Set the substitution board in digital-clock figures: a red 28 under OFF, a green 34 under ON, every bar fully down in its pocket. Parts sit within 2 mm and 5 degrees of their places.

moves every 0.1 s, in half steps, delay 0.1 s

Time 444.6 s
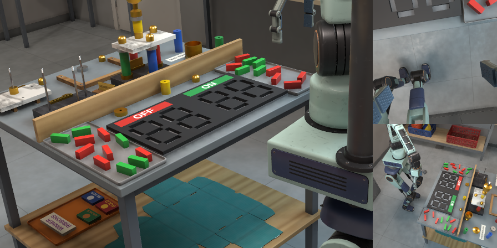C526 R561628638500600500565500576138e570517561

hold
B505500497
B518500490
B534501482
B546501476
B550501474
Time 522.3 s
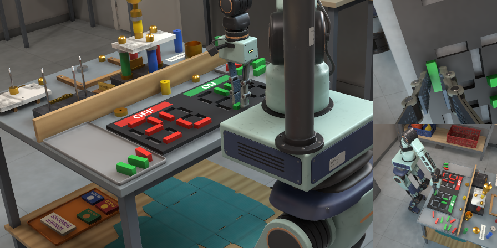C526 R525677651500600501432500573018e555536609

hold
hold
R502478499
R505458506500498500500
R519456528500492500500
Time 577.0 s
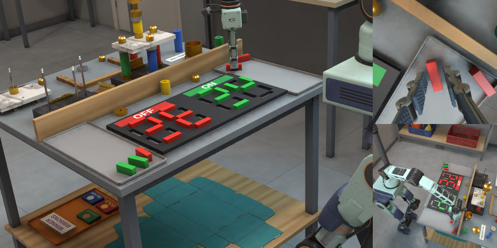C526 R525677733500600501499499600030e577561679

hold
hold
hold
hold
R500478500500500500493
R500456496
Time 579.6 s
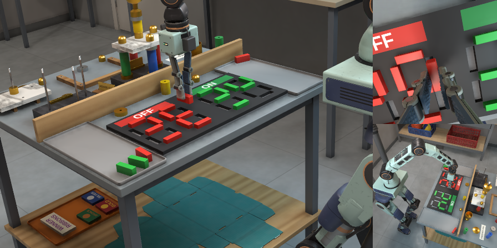C526 R485669652500600500573500568015e550542635

R500506500500500500500
R501502502
hold
hold
hold
R500504500
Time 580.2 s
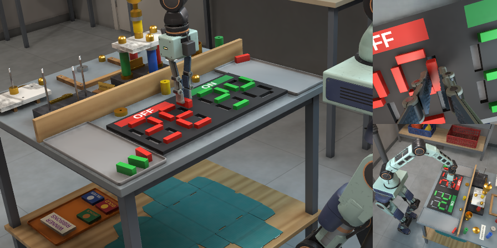C526 R485671651500600500573500568015e549543635

R498508501
R498510501
R500512500
R500512500
R500512500
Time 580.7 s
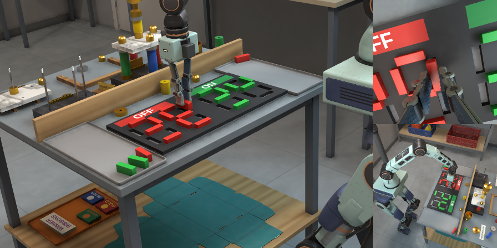C526 R485673651500600500573500568015e548544635

R500510500
R500510500
R500510500
R500510500
R500508500
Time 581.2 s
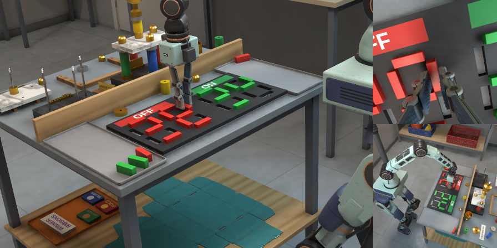C526 R485676651500600500573500568015e547546636

R500506500500502500515
hold
R502502499
hold
R500500500
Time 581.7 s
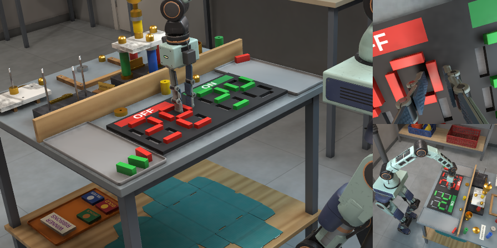C526 R485677651500600500574500567030e547547636

hold
hold
hold
R499480498
R496462493
R487458471
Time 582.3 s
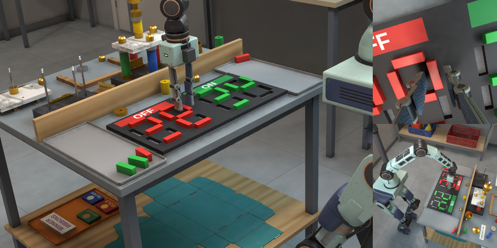C526 R485675651500600500574500567030e547546636

R473466444502502499494
R465480423
R461492415500502500500e482508464
R461500410497504499500
R459502411
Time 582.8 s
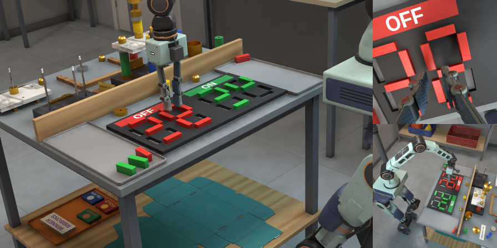C526 R478668636500600501575500566024e546544627

R461502410500502500500
R461500410501504502500
R461500412
R460502413498502501500
R463506420500502500500
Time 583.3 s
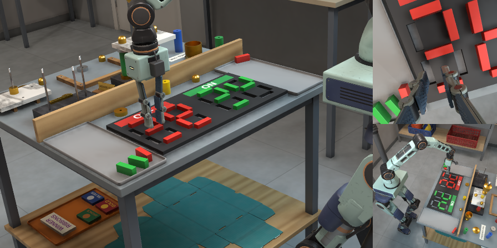C526 R467668611500600500577500564024e539549614

R466506430500502500500
R473510444498502501500
R482514460498502501500
R490512476
R496510488
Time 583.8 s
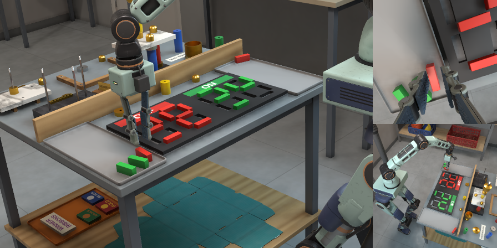C526 R458671593501600500578500562024e534557605

hold
hold
hold
R497512499
R496524500
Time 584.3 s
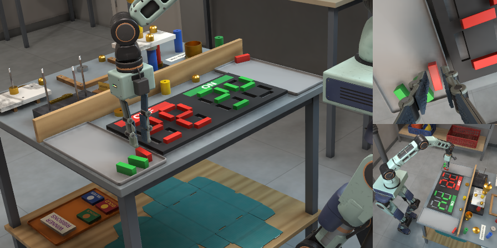C526 R458672592500600500578500562024e533558604

R496528500
R498522501500500500485
R500514500
R500506500
hold
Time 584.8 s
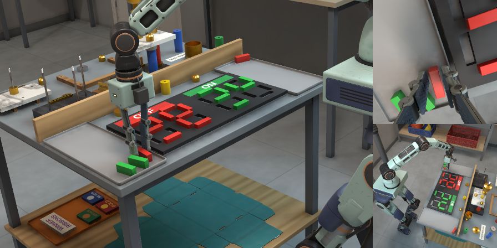C526 R457678592501600500578500562024e531562604

hold
R500500500
hold
hold
R500500500500500500493
hold
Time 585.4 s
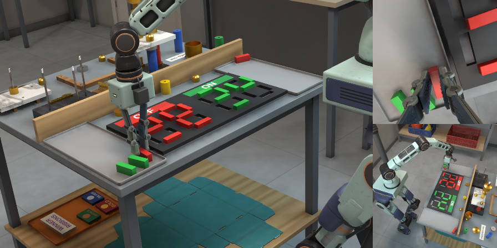C526 R457678592500600500578500562015e531562604

hold
R500480500
R502458504
R506446521500496500500
R513450543500494500500
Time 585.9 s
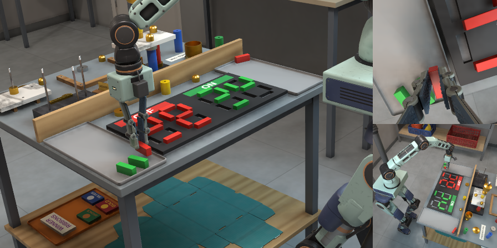C526 R458672593500600500578500563015e532559604

R517468563500492500500
R521492572500492500500
R518510561
R511518539502496499500
R505518518
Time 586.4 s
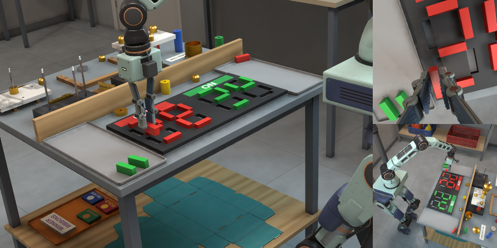C526 R462668609500600499574501567015e537552613

R501516506
hold
hold
R502500499
hold
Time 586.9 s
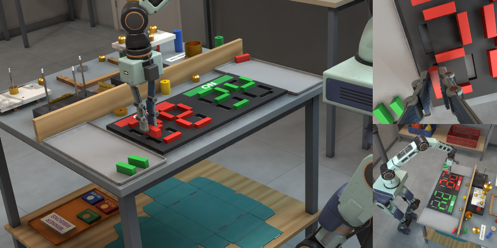C526 R462670610500600501573500568015e536553614

R500502500
R498504501
R498508501
R498512501
R500512500
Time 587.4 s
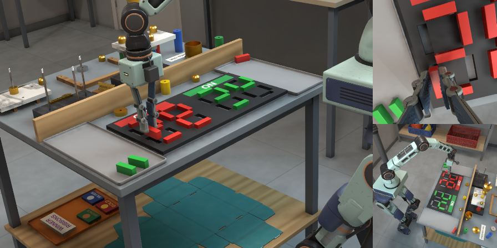C526 R462672610500600500573500568015e536554614

R500510500
R500510500
R499512498
R499512498
R500512500
